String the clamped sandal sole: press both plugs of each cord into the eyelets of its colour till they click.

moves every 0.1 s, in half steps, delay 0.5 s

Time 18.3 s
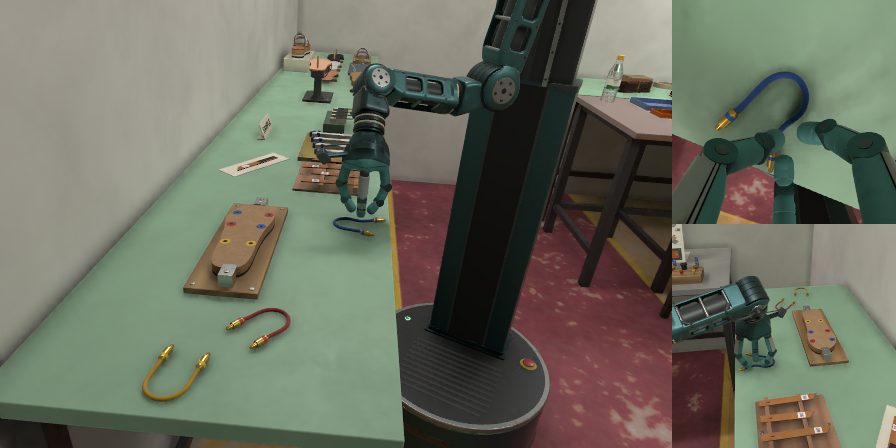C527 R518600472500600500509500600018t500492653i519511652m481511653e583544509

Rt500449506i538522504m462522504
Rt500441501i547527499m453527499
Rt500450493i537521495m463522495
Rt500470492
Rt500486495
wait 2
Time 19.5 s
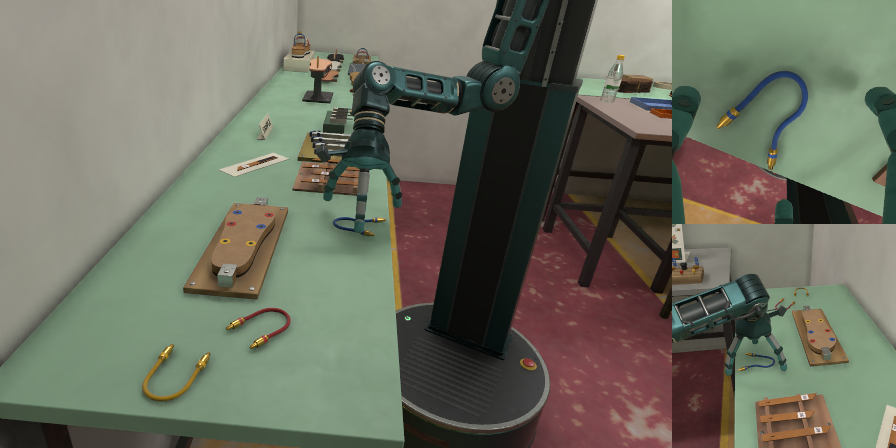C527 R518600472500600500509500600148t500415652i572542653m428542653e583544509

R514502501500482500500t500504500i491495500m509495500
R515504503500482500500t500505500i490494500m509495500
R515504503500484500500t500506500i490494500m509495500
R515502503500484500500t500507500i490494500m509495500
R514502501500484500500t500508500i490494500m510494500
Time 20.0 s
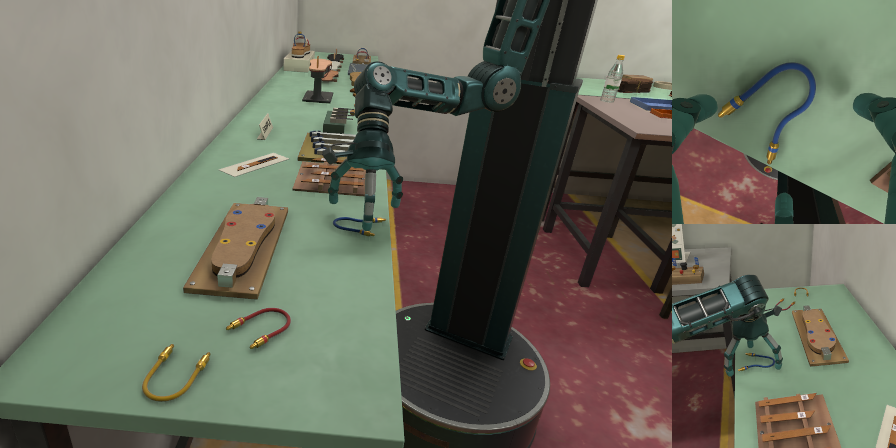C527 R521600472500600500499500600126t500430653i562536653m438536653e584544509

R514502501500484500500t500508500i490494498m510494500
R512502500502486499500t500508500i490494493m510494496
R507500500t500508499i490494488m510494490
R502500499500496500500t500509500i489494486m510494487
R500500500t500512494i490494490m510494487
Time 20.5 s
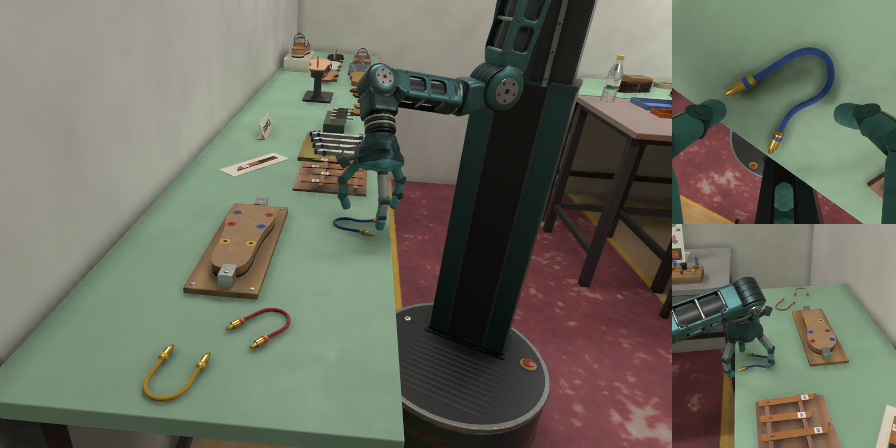C527 R525601473499600500482500598096t500439653i546526653m453527653e586544509

Rt500512491i490494495m510494492
Rt500511487i491495498m509495496
Rt500512489i495497500m509495499
Rt500510493i496497500m504497500
Rt500508497i497498500m504498500
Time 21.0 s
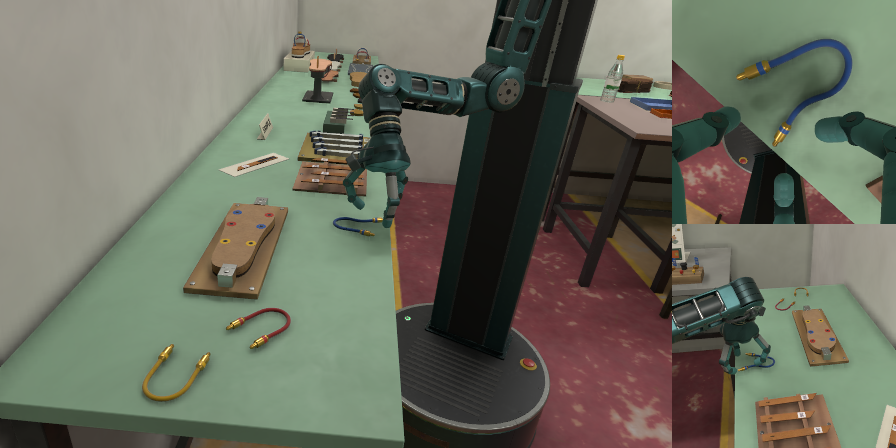C527 R527601473499600500473500596064t500451652i530518641m468519644e586544509

Rt500505499
Rt500504500m502499500
Rt500505500
Rt500502499i499499499m501499499
Rt500506497i493496496m507496496
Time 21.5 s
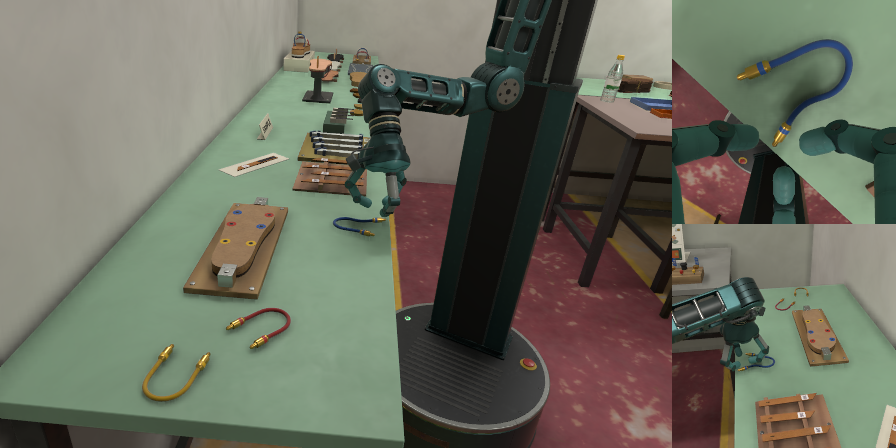C527 R527601473500600500473500596033t500471637i519511637m481511636e586544509

Rt500503500i500500501m501500500
R500508500t500504499i496498498m504498498
R500518500t500500501i503502502m497502502
R500526500t500499501
R500530500
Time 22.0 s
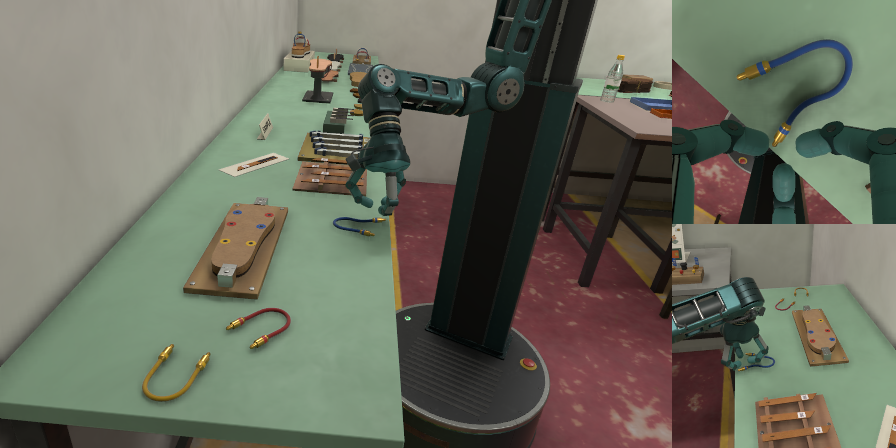C527 R527601473500600500473500596024t500478636i517510636m483510636e586544509

R500528500499500498500
R500522500
R500512500
hold
hold
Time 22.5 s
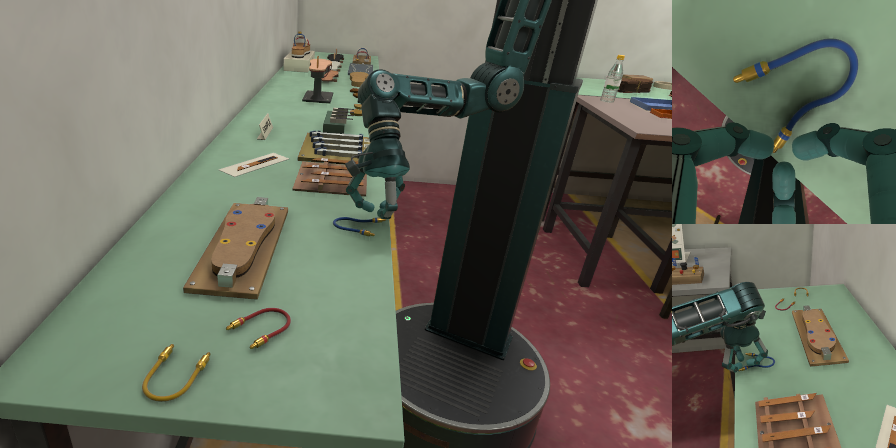C527 R527604473500600500473500596019t500481636i515509636m485509635e586544509

Rt500502500i499500500m501500500
Rt500506500i496498500m504498500
hold
Rt500505500i496498500m504498500
Rt500499500i496498500m502499500
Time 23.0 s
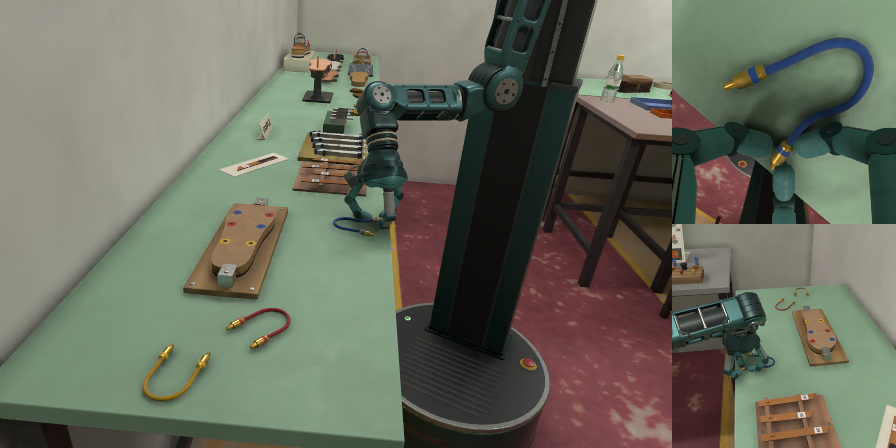C527 R527609473500600500473500596022t500480636i516509636m484510636e585544509

Rt500501499i498499499m502499499
Rt500504498i495497497m505497497
hold
Rt500504498
hold
hold
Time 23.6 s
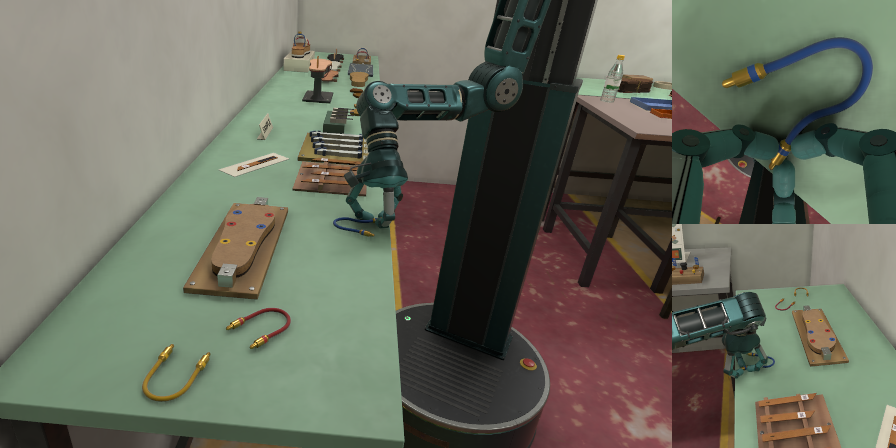C527 R527609473500600500473500596014t500485637i513507637m487508637e585544509

R494498501500494500500t500505497i495497496m505497497
R488496502500490500500t500507496i492495494m508495495
R471494505500484500500m508495494
R453494511500480500500
R439496514500478500500
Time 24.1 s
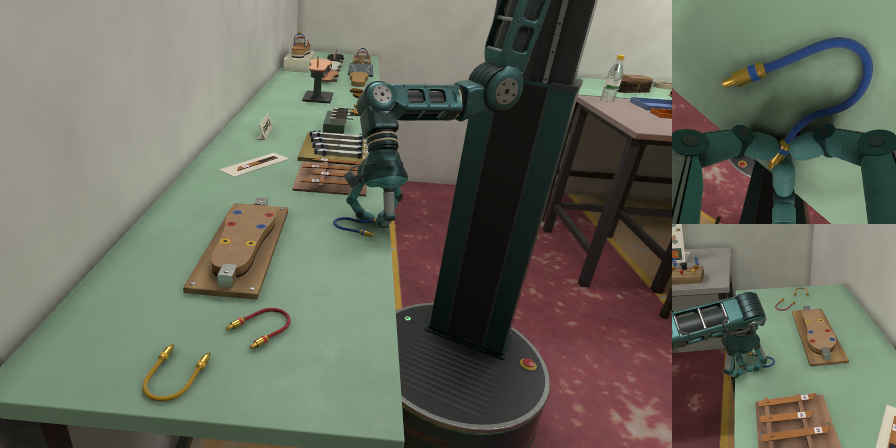C527 R527609473500600500473500596012t500486637i512507636m488507636e585544509

R432500514500478500500
R429500513500480500500
R434500510500484500500
R448500506
R462502506
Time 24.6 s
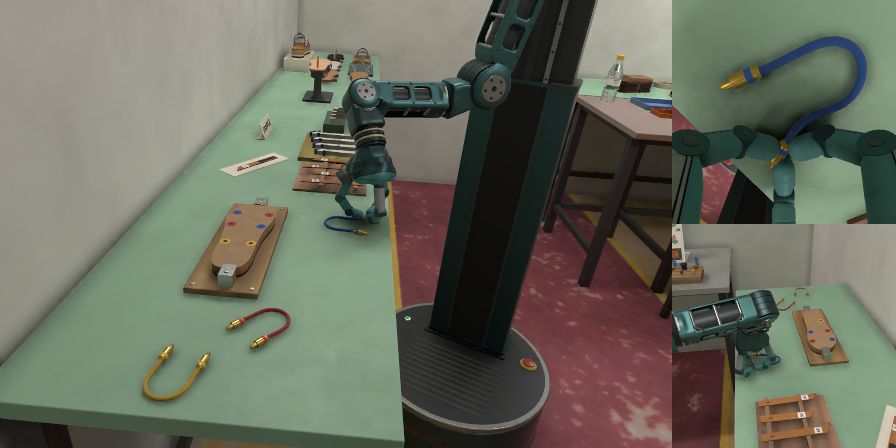C527 R518608475500600500459500591011t500486637i512507636m488507636e574542507

R475500509
R485500513501500502500
R488500516
R488500516
R487498517
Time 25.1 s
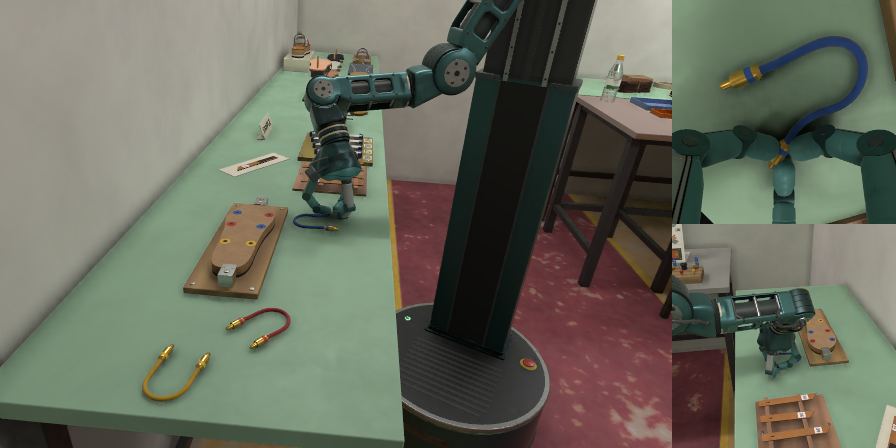C527 R504608477501600499449501586011t500486637i512507636m488507636e559536505

R486500515
R483500514
R484500512
hold
hold
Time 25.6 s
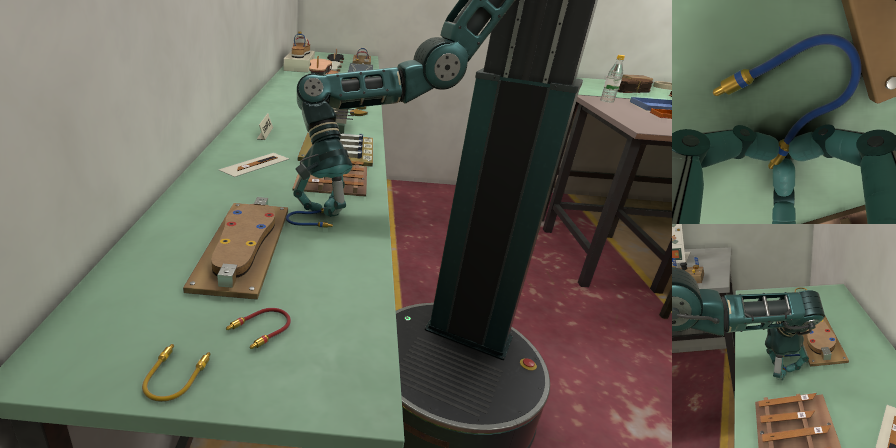C527 R500608481500600500449500586011t500486637i512507636m488507636e554534506

R497498499
hold
hold
hold
hold
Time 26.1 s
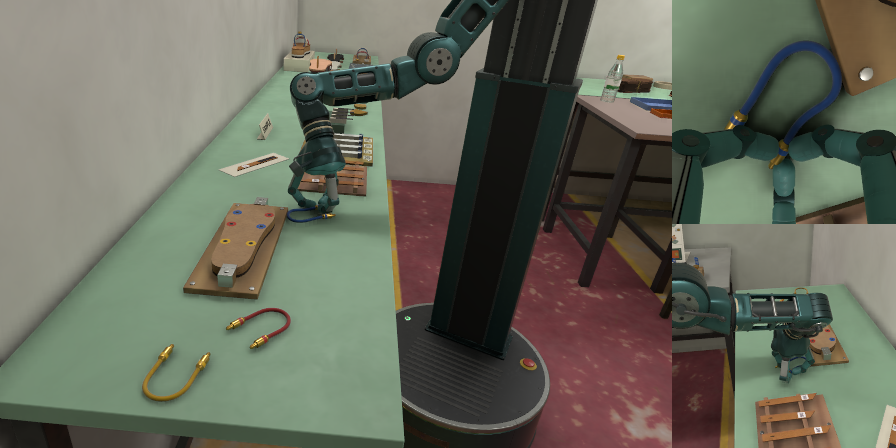C527 R497609484500600500449500586011t500486637i511507636m488507636e550531507

R495500503503490501500
R492500509503478501500
R486500512504468502500
R485500513504464502500
R485500513505462504500
R485500513505462504500
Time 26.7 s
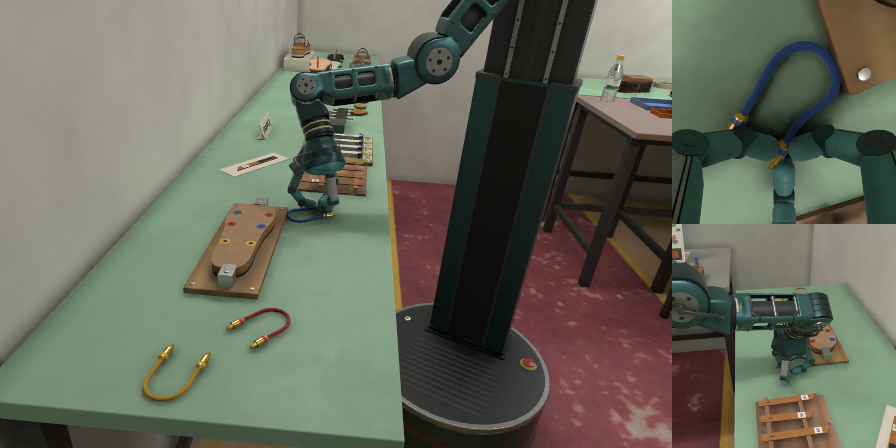C527 R497608484500600500449500586011t500486637i511507636m488507636e550531507

R485500511505464504500
R487500510504466502500
R488500507502472503500
R490500506502480503500
R495500503501494502500
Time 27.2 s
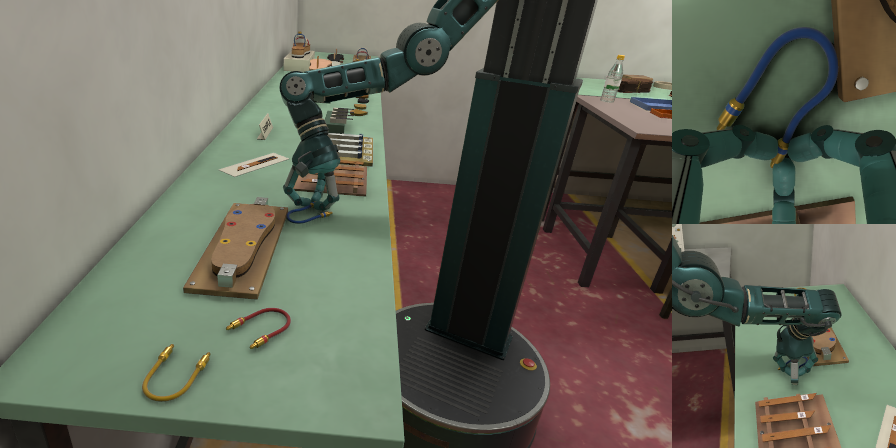C527 R493608487497600503428496569010t500486637i510506636m489506636e544527506

R500500500502510499500
R503500498500522500500
R505500497500526500500
R507500496500530500500
R505500497500534500500
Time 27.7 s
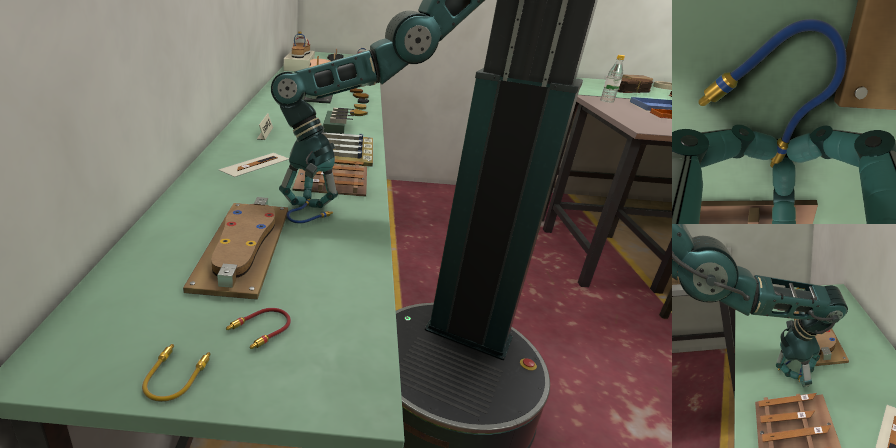C527 R490609490492600504412491546009t500485637i510506636m489506635e538522504

R505500497500534500500
R504500495500534500500
R504500495498532501500
R502500496498530501500
R502500496500526500500
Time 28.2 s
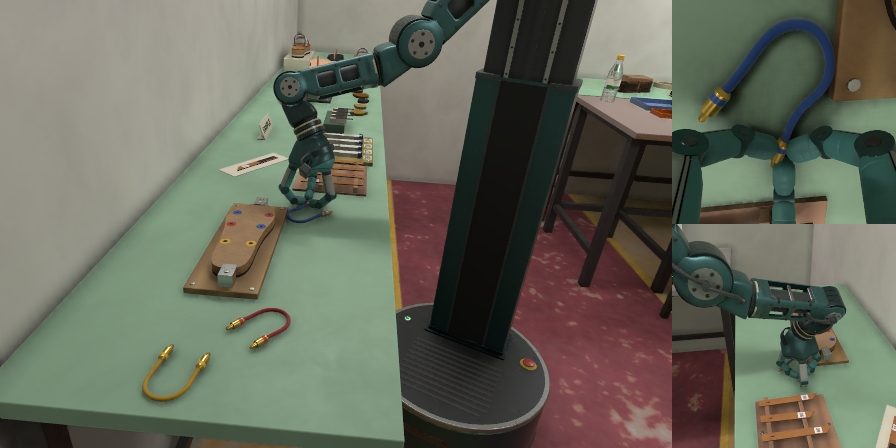C527 R490609489494600506421491561009t500485637i510506635m489506635e541524505

R502500496500520500500
R501500497500512500500
hold
hold
hold
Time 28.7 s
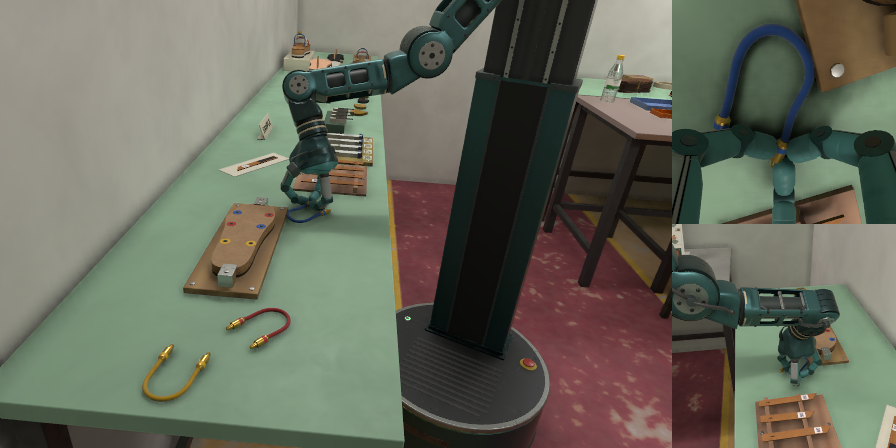C527 R492609488496600507445492583009t500485637i510506635m489506635e547529506

R509498495
R519498489498502501500
R528500480497512499500
R532500475497524499500i495497496m506496496
R533500469495532499500
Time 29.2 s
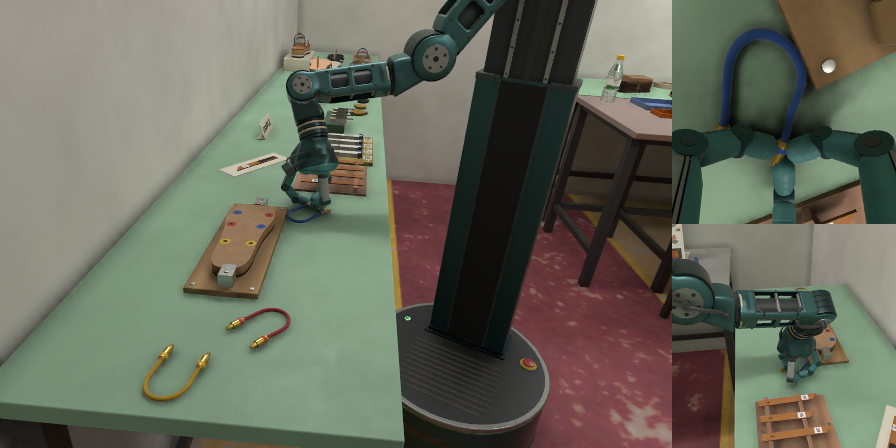C527 R492609488496600508451492587009t500485637i510506635m489506635e548530506

R534500467495532499500
R530500467495532499500m505496496
R524500470495532499500m505496496
R518500476493532500500m505496496
R515500482493528500500
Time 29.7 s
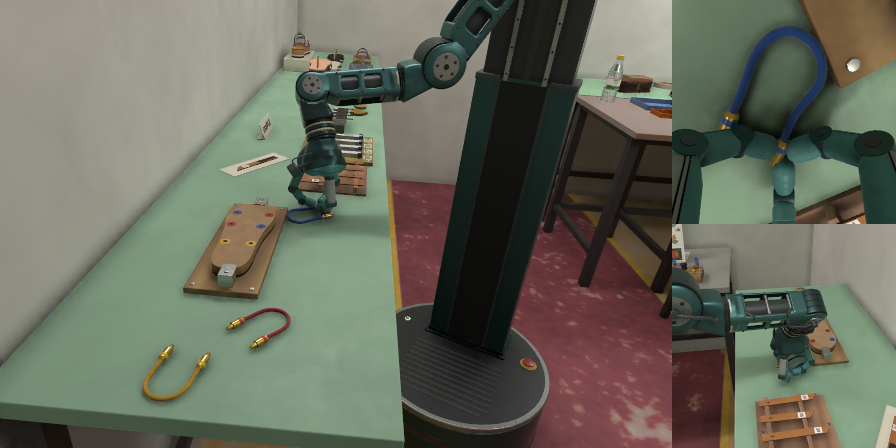C527 R498608483497600506461493592009t500485637i510506635m489506635e558536506

R511502499497518499500
R506502510
R501500511
R500500504
hold
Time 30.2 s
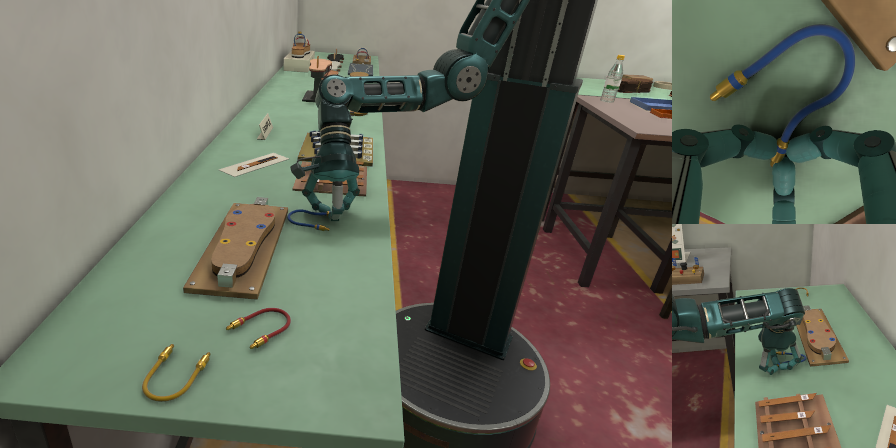C527 R504608475499600501490499599009t500485637i510506636m489506636e567540506

hold
R498500501500492500500t500508495i494496495m506495495
R497500502501484497500t500511493i491494493m509493493
R497500502502476496500i491494492m510493492
R495500503502472496500i491494492m510493492
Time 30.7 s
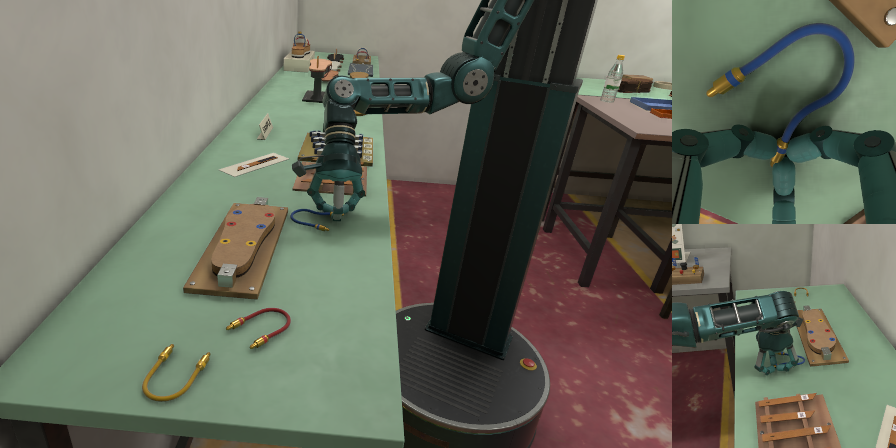C527 R506609477500600500495500600009t500485637i510506636m489506636e569540507

R495500503504468495500i491494492m510493492
R493498504504466495500
R495498503504464495500
R495500503504464495500
R495500503504464495500m509493492
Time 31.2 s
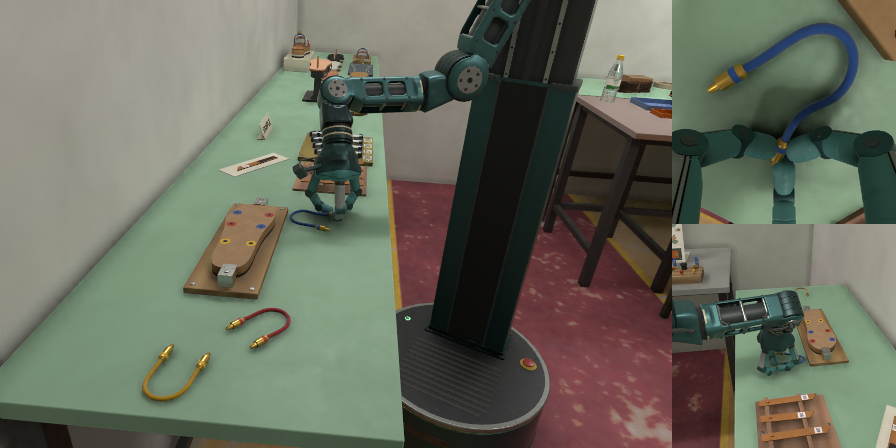C527 R505609477501600502482499598009t500485637i510506636m490506636e566539506

R495500503503466494500i491494493m509493492
R495500503504470495500i491494492m509493491
R493500504502476496500i491494492m509493491
R490498510i492494492m509493492
R485498518502498499500i492494492m509493492
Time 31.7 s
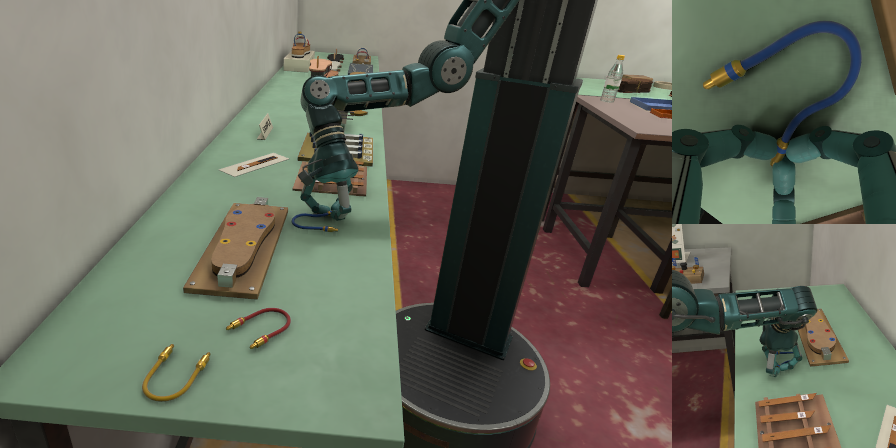C527 R504609478504600506449497586008t500485637i510506636m490506636e554534503

R481500523503504501500i492494492m509493492
R478500522501508502500i492494492m509493492
R474500519501512502500i492494492m509493491
R475500517501516502500i492494492m509493491
R474500515501520502500i492494492m509493491
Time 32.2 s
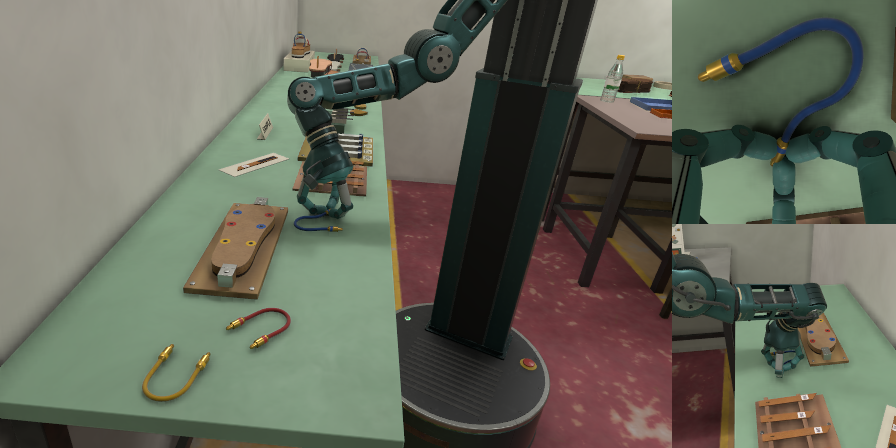C527 R502608480506599509435497576008t500485637i509505636m490506636e548530502

R475500512501522502500i492494492m509493491
R483498507502524503500i492494492m509493491
R494498501502526503500i492494492m509493491
R501500497500530504500i492494492m509492491
R500500496500534504500i492494492m509492491
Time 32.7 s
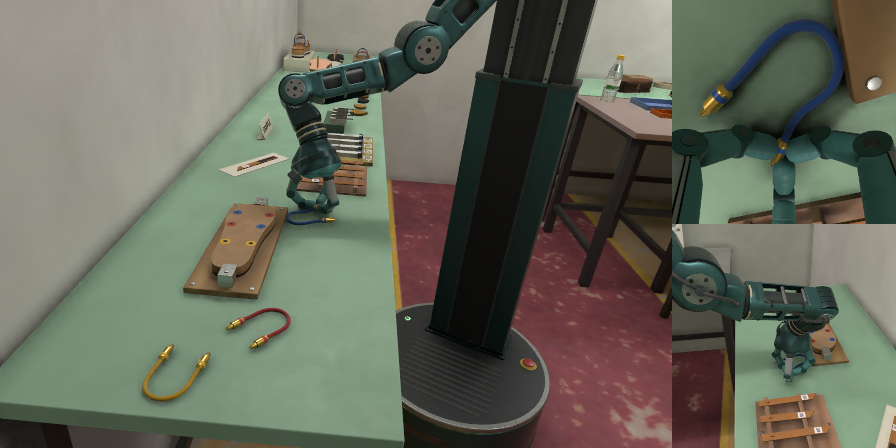C527 R496609485506599510443495582008t500485637i509505636m490506636e543526503

R501500495502536503500i492494492m509492491
R500500496502536503500i492494492m509492491
R500500496502536503500
R501500497502536503500
R501500497502534503500
